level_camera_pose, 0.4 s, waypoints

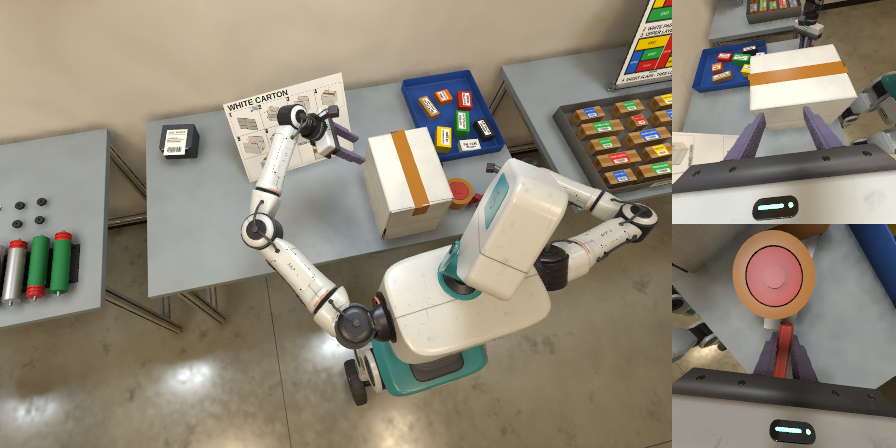R 544 1244 671, -17 98 11, 54 0 84, 23. L 74 962 696, 68 72 15, 22 -1 -98, 70. Base. Camera 1264, 1 91 42, 100 -1 0
R636811418483598511554500584023 L518741424568572515522499402070 B500500500

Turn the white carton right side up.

R636811418482598511554500584055
